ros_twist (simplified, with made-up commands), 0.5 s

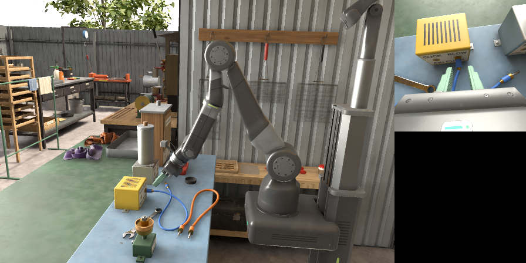R 540 -100 87, 64 -2 -77, -4 -100 0, 32. Base. Camera 286 1050 618, 8 -96 -26, -100 -9 3

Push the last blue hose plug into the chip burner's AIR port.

twist: {linear: {x: -0.085, y: -0.073, z: 0.069}, angular: {x: -0.14, y: -0.46, z: -0.84}}
gripper: {position: 0.032}
cmd_vel: {linear: {x: 0.000, y: 0.000}, angular: {z: 0.000}}
